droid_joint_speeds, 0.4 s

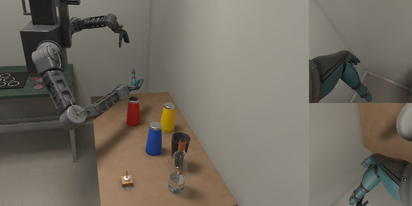R joints 27 42 -55 110 -70 6 -81, 514 14 268, 26 79 55, 50 38 -78, 96, tips 15 -12 123, 21 106 124, 4 106 125, -13 107 122. L joints -10 81 22 132 51 -99 90, 439 451 335, 13 -4 -99, -55 -84 -3, 96, tips 15 12 123, 21 -106 124, 4 -106 125, -13 -107 122. Torso joints 401. Base. Camera 387 -1527 956, 14 86 -50, 99 -13 6

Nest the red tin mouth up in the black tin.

[-0.58, -0.19, 0.11, 0.17, 0.27, -0.57, 0.27, 0.00, 0.000, 0.000, 0.000, 0.000, 0.000, 0.000, 0.000, 0.000, 0.000, 0.000, 0.000, 0.000, 0.00, -0.01, 0.01, 0.00, 0.00, -0.01, -0.01, 0.00, 0.000, 0.000, 0.000, 0.000, 0.000, 0.000, 0.000, 0.000, 0.000, 0.000, 0.000, 0.000, 0.000, 0.000, 0.000, 0.000]
